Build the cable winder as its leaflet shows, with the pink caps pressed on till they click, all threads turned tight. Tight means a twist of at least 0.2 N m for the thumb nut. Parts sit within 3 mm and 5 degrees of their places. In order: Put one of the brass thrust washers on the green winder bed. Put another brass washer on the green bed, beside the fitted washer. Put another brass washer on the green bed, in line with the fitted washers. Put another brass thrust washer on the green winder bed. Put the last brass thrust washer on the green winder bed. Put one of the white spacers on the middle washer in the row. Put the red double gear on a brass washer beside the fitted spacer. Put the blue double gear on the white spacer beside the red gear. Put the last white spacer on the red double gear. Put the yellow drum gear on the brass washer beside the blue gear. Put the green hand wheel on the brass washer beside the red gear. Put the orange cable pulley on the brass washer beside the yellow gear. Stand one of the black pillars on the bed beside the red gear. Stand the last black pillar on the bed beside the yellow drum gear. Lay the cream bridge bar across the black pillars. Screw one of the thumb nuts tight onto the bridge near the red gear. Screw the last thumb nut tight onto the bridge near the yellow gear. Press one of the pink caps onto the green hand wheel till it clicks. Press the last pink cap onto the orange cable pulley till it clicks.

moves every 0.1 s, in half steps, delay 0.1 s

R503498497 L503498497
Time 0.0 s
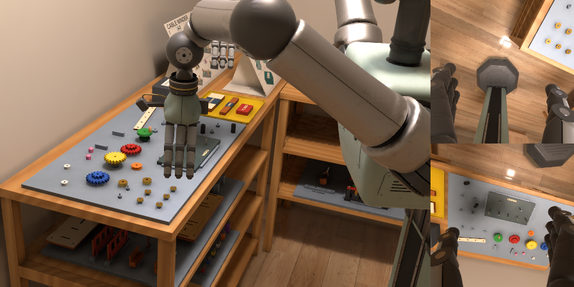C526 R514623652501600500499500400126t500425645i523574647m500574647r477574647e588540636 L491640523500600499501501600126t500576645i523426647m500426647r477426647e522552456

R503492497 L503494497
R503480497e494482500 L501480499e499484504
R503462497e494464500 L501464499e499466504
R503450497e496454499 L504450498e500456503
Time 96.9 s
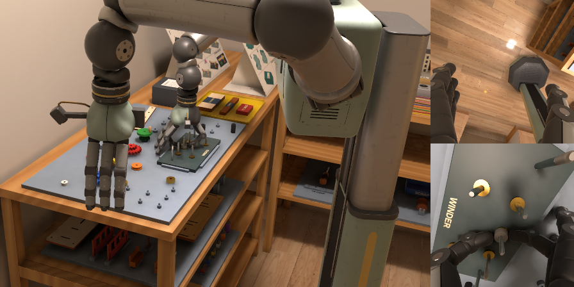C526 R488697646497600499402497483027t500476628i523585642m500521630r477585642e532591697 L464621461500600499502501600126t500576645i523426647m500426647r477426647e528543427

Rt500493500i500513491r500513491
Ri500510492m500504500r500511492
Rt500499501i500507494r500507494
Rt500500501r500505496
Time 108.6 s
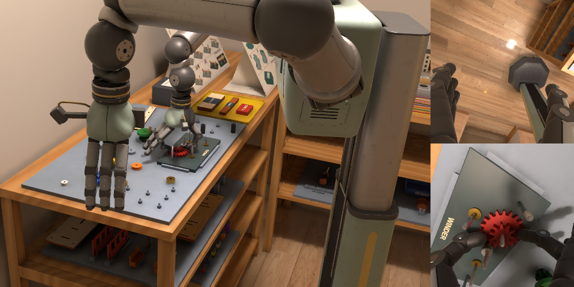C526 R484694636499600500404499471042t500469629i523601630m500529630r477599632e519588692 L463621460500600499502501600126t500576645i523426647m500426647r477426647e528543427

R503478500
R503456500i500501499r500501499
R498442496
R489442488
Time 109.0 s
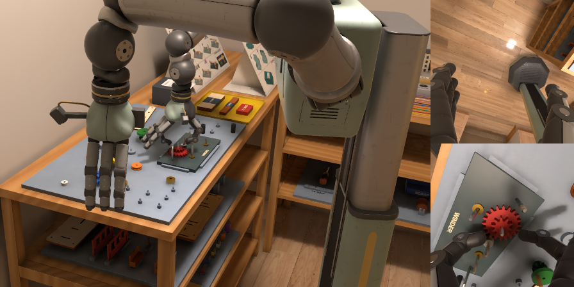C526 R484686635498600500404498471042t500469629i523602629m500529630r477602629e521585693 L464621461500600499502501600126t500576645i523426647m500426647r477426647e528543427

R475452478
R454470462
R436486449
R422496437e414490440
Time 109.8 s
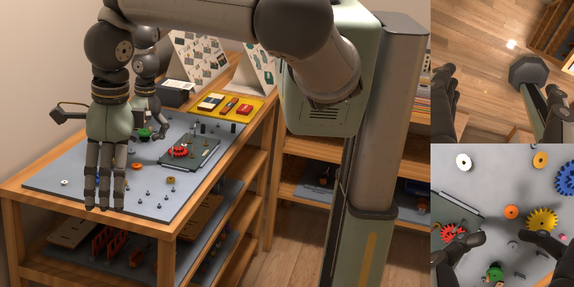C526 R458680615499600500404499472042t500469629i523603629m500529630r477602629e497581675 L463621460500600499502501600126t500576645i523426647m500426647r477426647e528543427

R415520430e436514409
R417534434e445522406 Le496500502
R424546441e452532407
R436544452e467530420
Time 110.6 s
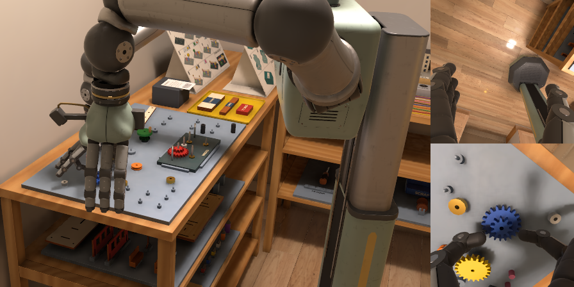C526 R431693592499600500404499472042t500469629i523603629m500529630r477602629e478589642 L463621460500600499502501600126t500576645i523426647m500426647r477426647e529543427

Re500498494
hold
hold
R504502501
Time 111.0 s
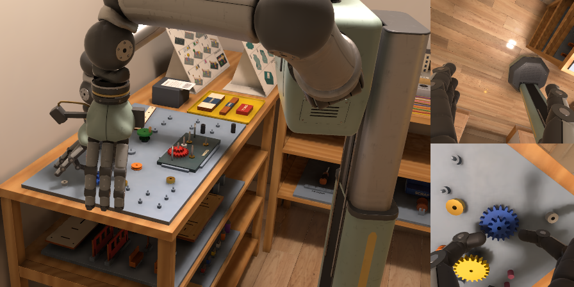C526 R430693592499600500404499472042t500469629i523603629m500529630r477602629e478589642 L464621460500600499502501600126t500576645i523426647m500426647r477426647e528542426

hold
R504498504
hold
hold
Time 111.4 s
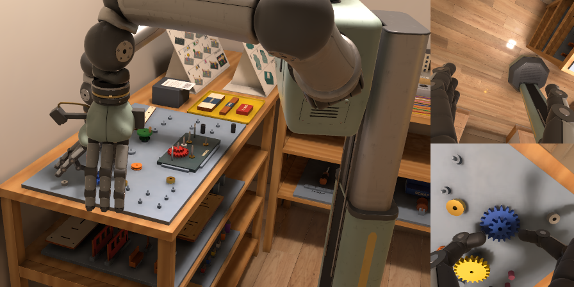C526 R431693592499600500404499472042t500469629i523603629m500529630r477602629e478589642 L464621460500600499502501600126t500576645i523426647m500426647r477426647e529542426

hold
R503504500
R506508500500498500500
R506512500
R504512501
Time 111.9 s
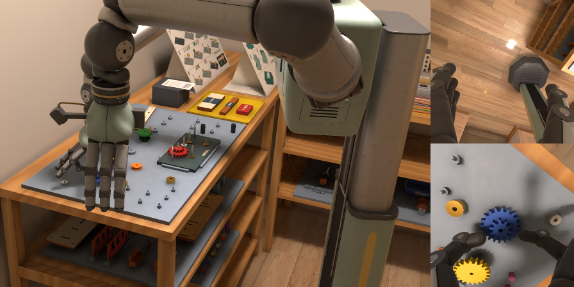C526 R431694592499600500404499472042t500469629i523603629m500529630r477602629e478590642 L463621460500600499502501600126t500576645i523426647m500426647r477426647e529542426

R503512503
R500508503
hold
hold
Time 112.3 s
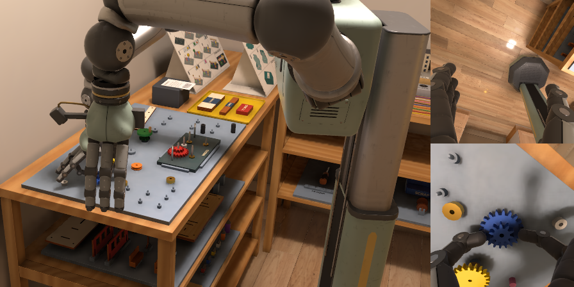C526 R431697592499600500404499471042t500469629i523603629m500529630r477602629e478592641 L463621460500600499502501600126t500576645i523426647m500426647r477426647e529542426

R503498503
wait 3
Rt500504500m500497500
Rt500508500m500494500
Rt500511500m500490500
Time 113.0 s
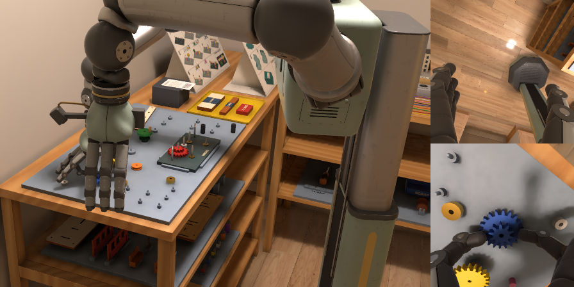C526 R431697592499600500404499472041t500470629i523603629m500529630r477602629e478591641 L463621460500600499502501600126t500576645i523426647m500426647r477426647e529542426

Rt500501500m500499500
Rt500501499i500498502m500496499r500498502
Rt500503498i500494505m500493497r500495505
Rt500507497m500489495r500494505
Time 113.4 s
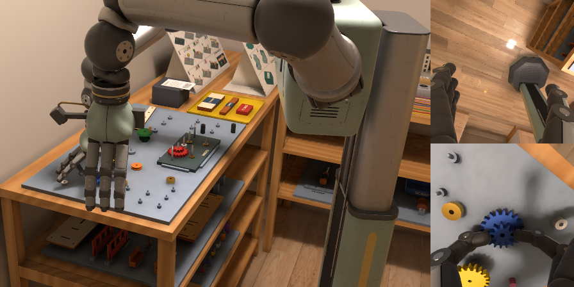C526 R431697592499600500404499472030t500475629i523602630m500522630r477602630e478591641 L464621460500600499502501600126t500576645i523426647m500426647r477426647e529542426

Rt500507497i500494505m500490496r500494505
Rt500508497i500494505m500489496r500494505
Rt500507497i500494505m500491496r500494505
Ri500493505m500490496r500493505
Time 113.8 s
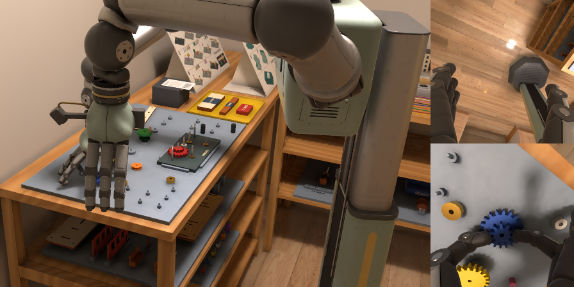C526 R431696592499600500404499472028t500476629i523596635m500521630r477596635e478591641 L463621460500600499502501600126t500576645i523426647m500426647r477426647e529542426

Ri500494504
Ri500497502
R501496501i500496502m500489495r500497502
R501490501t500507497i500496502r500496502
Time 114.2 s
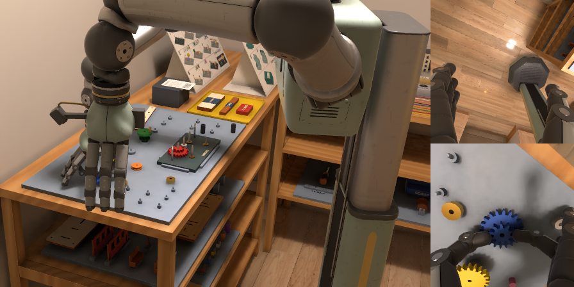C526 R431696592499600500404499471027t500476629i523589640m500521630r477589640e478591641 L463621460500600499502501600126t500576645i523426647m500426647r477426647e529542426

R503474503
R503452503i500496502
R507436504i500496502r500496502
R513428509e504458520
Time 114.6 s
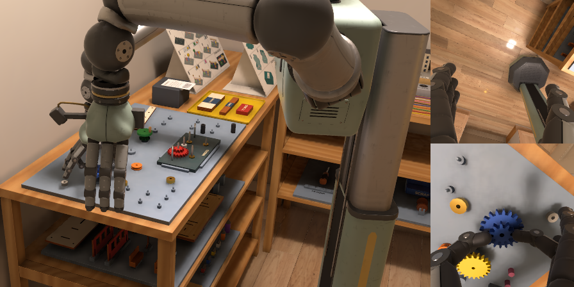C526 R431689592499600500404499471027t500476629i523584642m500521630r477585642e478589643 L463621460500600499502501600126t500576645i523426647m500426647r477426647e529542426

R525436522i500496502r500496502e510448531
R545454540e520454547
R560472556e531472565
R574490570i500498501r500497501
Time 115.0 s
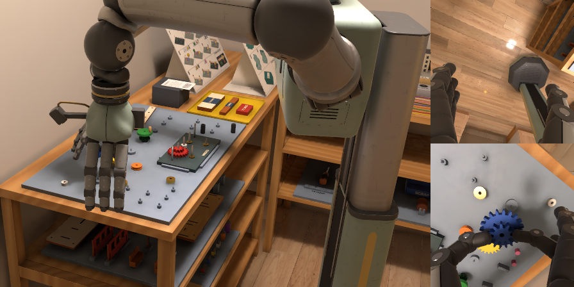C526 R440677600498600500404498471027t500476629i523580644m500521630r477581644e483577655 L463621460500600499502501600126t500576645i523426647m500426647r477426647e529543427

R581498577
R583498578
R584500577
R584500577e568498574
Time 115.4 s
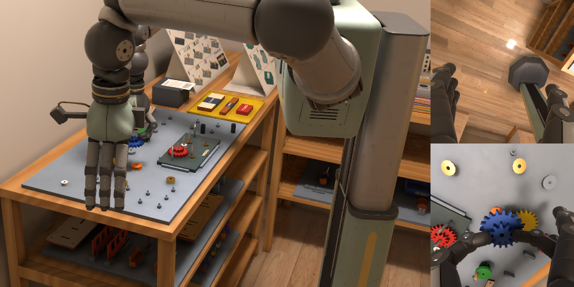C526 R455677615498600500404498471027t500476629i523579645m500521630r477578645e492577670 L464621460500600499502501600126t500576645i523426647m500426647r477426647e529543427

R584500577
R584500577
R583504576
R581508574500502500500
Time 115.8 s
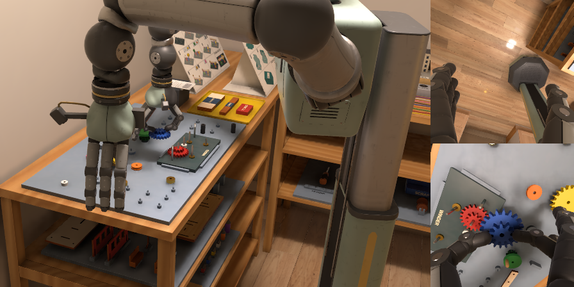C526 R475677633498600500404498471027t500476629i523579645m500521630r477578645e515579690 L464621460500600499502501600126t500576645i523426647m500426647r477426647e528543427

R572518566
R559528554
R540528536
R522520520
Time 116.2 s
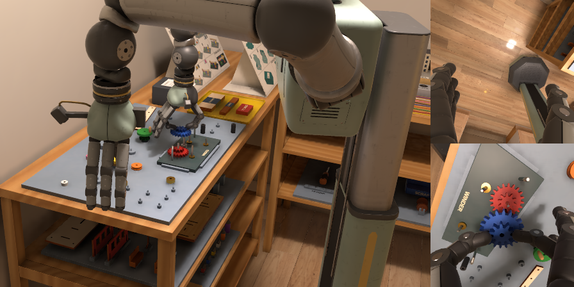C526 R487682645498600499404498472027t500476629i523579645m500521630r477578645e532583698 L464621461500600499502501600126t500576645i523426647m500426647r477426647e528542427

R509510508
hold
hold
hold
hold
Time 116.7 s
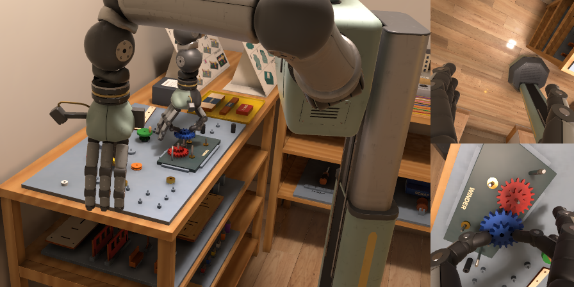C526 R488684646498600500404498472027t500476629i523579645m500521630r477578645e533583698 L464621461500600499502501600126t500576645i523426647m500426647r477426647e528542427

R501498499
R500498497
hold
hold
hold
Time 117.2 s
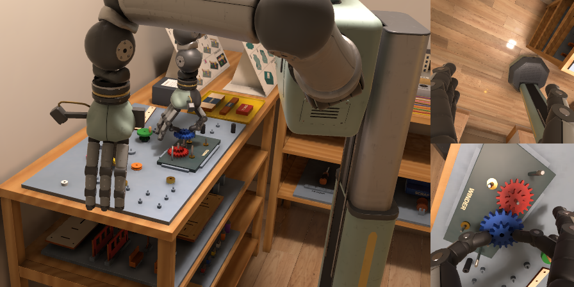C526 R488684646498600500404498472027t500476629i523579645m500521630r477578645e533583698 L463621460500600499502501600126t500576645i523426647m500426647r477426647e528542427

hold
R503502503500498500500
R502504504
R501504501
R501504499
R501506499
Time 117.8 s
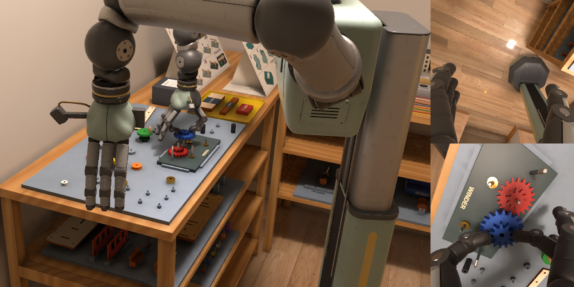C526 R488685647499600500404499471027t500476629i523579645m500521630r477578645e533583698 L464621461500600499502501600126t500576645i523426647m500426647r477426647e528542427

R501506501
R501504501
R503504500
R503508500
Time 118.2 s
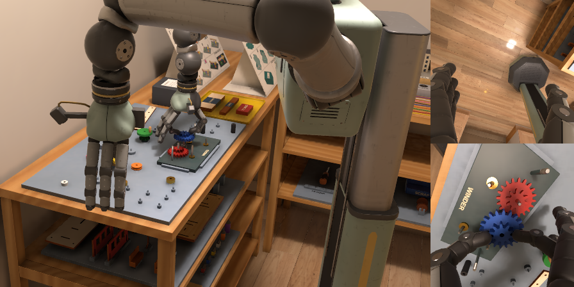C526 R488686647499600500404499471027t500476629i523579645m500521630r477578645e532584698 L464621460500600499502501600126t500576645i523426647m500426647r477426647e528542427

R501510501
R500508500
R501508499
R503508500
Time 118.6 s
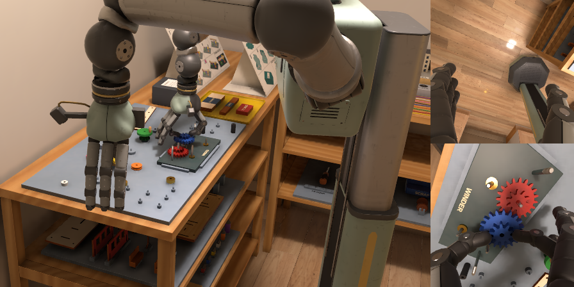C526 R488688646499600500404499471027t500476629i523579645m500521630r477578645e532585698 L464621460500600499502501600126t500576645i523426647m500426647r477426647e528542427

R501508501
R501508501
R501508501
R501510501
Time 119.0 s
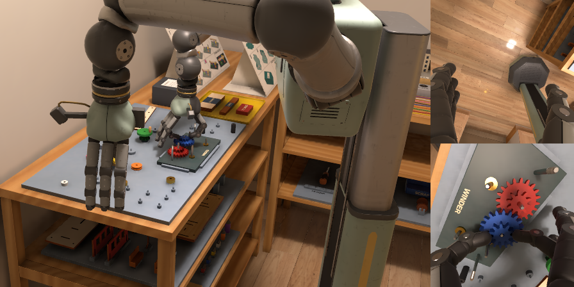C526 R488690647499600500404499471027t500476629i523579645m500521630r477578645e531585698 L464621460500600499502501600126t500576645i523426647m500426647r477426647e528542427

R501510501
R500510500
R501506501
R503498500
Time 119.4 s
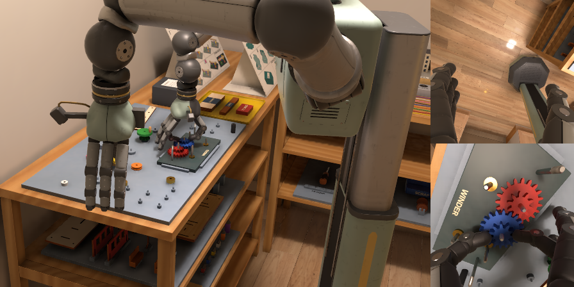C526 R488692646499600500404499471027t500476629i523579645m500521630r477578645e531586697 L464621460500600499502501600126t500576645i523426647m500426647r477426647e528542427

hold
hold
hold
hold
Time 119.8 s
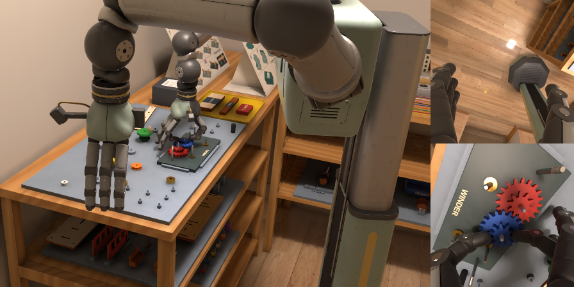C526 R488692647499600500404499471027t500476629i523579645m500521630r477578645e531586698 L463621461500600499502501600126t500576645i523426647m500426647r477426647e528542427

hold
Rt500505497m500493497
Rt500501499m500498499
Rt500499500m500501500
hold
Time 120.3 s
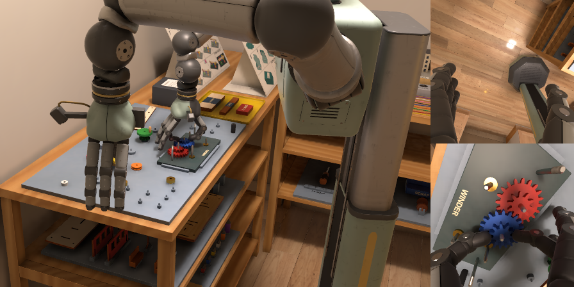C526 R488692647499600500404498471028t500476629i523579645m500521630r477578645e531586698 L463621461500600499502501600126t500576645i523426647m500426647r477426647e528542427

Rt500498500m500502500
Rt500498500
Rt500495500i500507496m500504500r500507497
Rt500494500i500514492m500506500r500515491
Rt500495500i500514492m500505501r500516490
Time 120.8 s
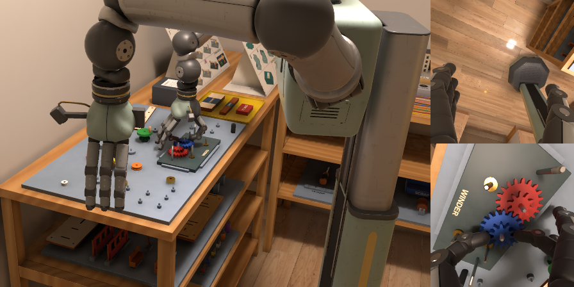C526 R488692647499600500404498471032t500474629i523580645m500523630r477579645e531586698 L464621461500600499502501600126t500576645i523426647m500426647r477426647e528542427

Ri500513491m500504501r500513491
Ri500512491r500510493
Rr500507495
Ri500507495r500505496
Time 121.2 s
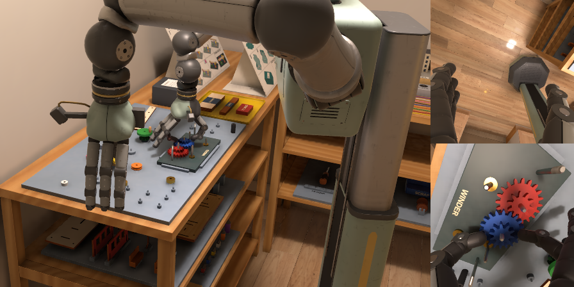C526 R488692647499600500404498471042t500469628i523598633m500529631r477597633e531586698 L464621461500600499502501600126t500576645i523426647m500426647r477426647e528542427

Rr500504497
R501496501
R501490501i500501499
R501478499
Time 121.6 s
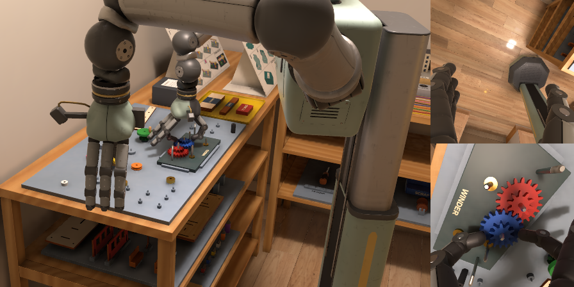C526 R488691647499600500404499471042t500469629i523601631m500529631r477602629e531586698 L463621461500600499502501600126t500576645i523426647m500426647r477426647e528542427

R501460499
R498452496500496500500
R487462488500486500500
R469476475500474500500
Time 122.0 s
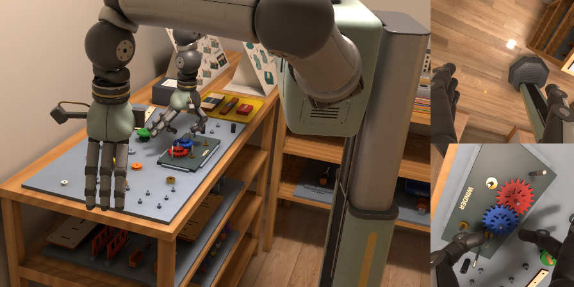C526 R487683645498600499406498467042t500469629i523601631m500529631r477602629e532583698 L464621461500600499502501600126t500576645i523426647m500426647r477426647e528542427

R446490458500454500500
R427496444500438500500
R415498436501428501500e399486445
R411498429500424503500e400482435
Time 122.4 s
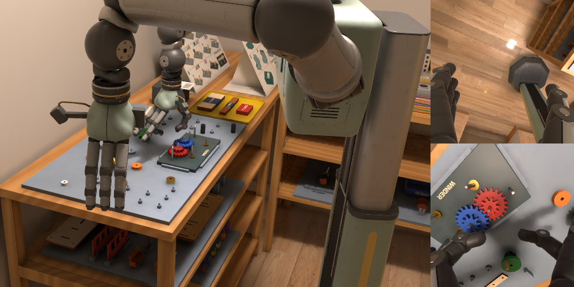C526 R474682636499600499423498436042t500469629i523601631m500529631r477602630e519582693 L463621461500600499502501600126t500576645i523426647m500426647r477426647e528542427

R412498430499422501500
R411498429500420500500
R409498431500422500500
R409498431499422501500
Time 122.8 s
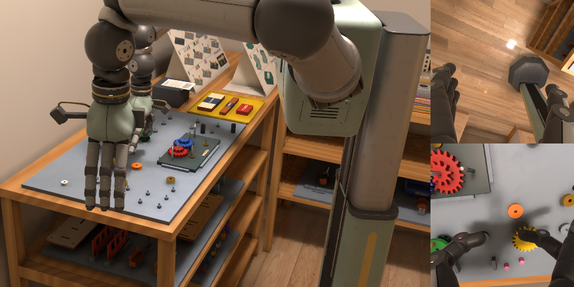C526 R452682619500600498479498402042t500469629i523601631m500529631r477602630e494579672 L464621460500600499502501600126t500576645i523426647m500426647r477426647e529542427

R411498432499422501500e432486405
R409500431500420503500
R408508429500420503500
R411522432499420501500
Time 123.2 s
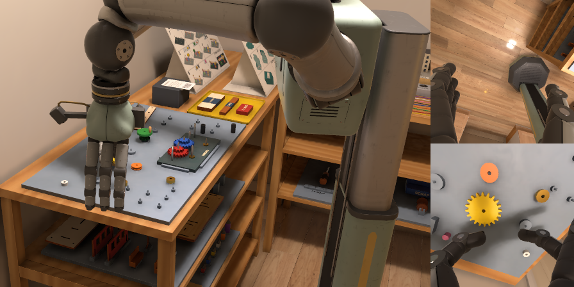C526 R432683603501600498536498407042t500469629i523601631m500529631r477602630e481577650 L463621460500600499502501600126t500576645i523426647m500426647r477426647e528542426

R411538432499422501500
R417548440500428503500
R430550449500438503500
R447540464500454503500
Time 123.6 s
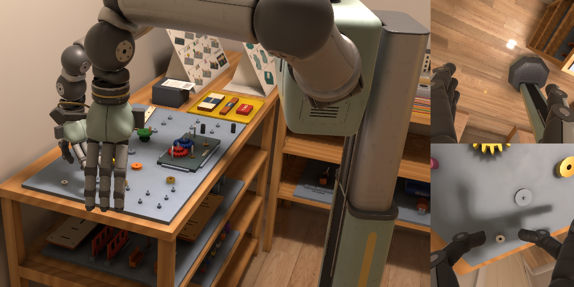C526 R414693589503600498579496439042t500469629i523601631m500529631r477602630e474586620 L463621460500600499502501600126t500576645i523426647m500426647r477426647e529542426

R470524479500472503500
R487510494500488503500
hold
R502500504
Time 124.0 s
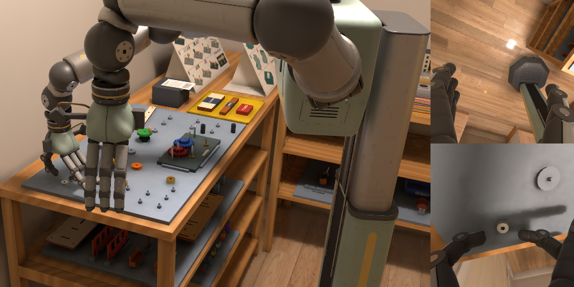C526 R410697586503600499586497450042t500469629i523601631m500529631r477602630e474592609 L464621460500600499502501600126t500576645i523426647m500426647r477426647e529542426

R503498503
hold
hold
hold
